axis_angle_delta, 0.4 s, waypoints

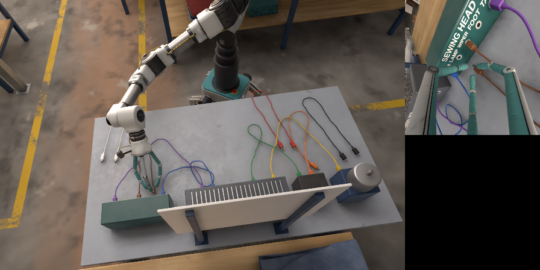R 121 -957 41, 45 -54 -71, -46 54 -70, 27, tips 0 -20 199, 17 10 200, -17 10 200. Base. Camera 506 -1121 1039, -27 40 -87, 88 47 -6

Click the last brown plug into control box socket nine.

position: 0.0 0.0 -2.7; rotation: -0.73 -0.29 -0.61 0.2; gripper: 1.1; thumb: 0.0 0.7 0.0; index: -0.8 -0.5 0.0; middle: 0.9 -0.5 -0.1
base: 0.0 0.0 0.0
